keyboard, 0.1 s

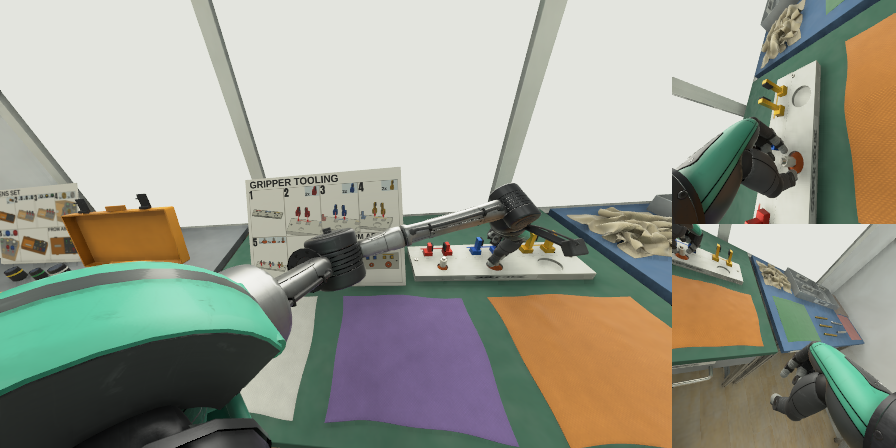R 440 290 -64, 1 100 0, 75 0 66, 15, tips 15 26 124, 15 69 125, 6 43 74, -10 41 66, -21 39 60. L 354 420 428, -16 97 16, -84 -5 -53, 16, tips 15 -25 124, 15 -69 126, 6 -43 70, -10 -40 63, -22 -40 57. Base. Head 49 26. Camera 1281, -7 53 85, 99 12 0

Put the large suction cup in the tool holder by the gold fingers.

R> x1 L> x1 middle 0 0 1 ring 0 0 1 little 0 0 1
